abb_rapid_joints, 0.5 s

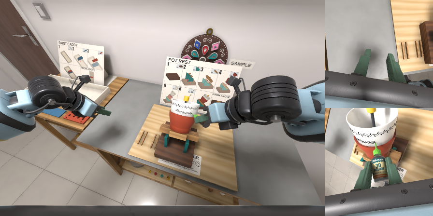R joints 99 55 -70 135 -110 74 67, 436 -139 1008, 40 38 -83, 28 -92 -28, 29. L joints 85 62 -63 116 -109 66 16, 526 249 955, 43 -32 -85, -59 -81 1, 34. Torso joints 434. Base. Head 0 47. Camera 178 0 1345, 68 0 -73, 0 -100 0
T_ROB_R: MoveAbsJ [98.5,54.8,-70.3,135.2,-110.3,73.9,67.3], vmax, fine, tool0;
T_ROB_R: g_MoveTo 28.8;
T_ROB_L: MoveAbsJ [85.5,61.9,-62.7,116.4,-108.7,66.3,15.9], vmax, fine, tool0;
T_ROB_L: g_MoveTo 33.7;
Set_torso [434.2];
Set_base [0.0,0.0,0.0];
Set_head [0.0,46.9];

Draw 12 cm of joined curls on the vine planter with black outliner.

T_ROB_R: MoveAbsJ [98.3,55.7,-70.0,134.7,-109.8,73.4,66.1], vmax, fine, tool0;
T_ROB_R: g_MoveTo 26.2;
Set_base [0.0,0.1,0.0];
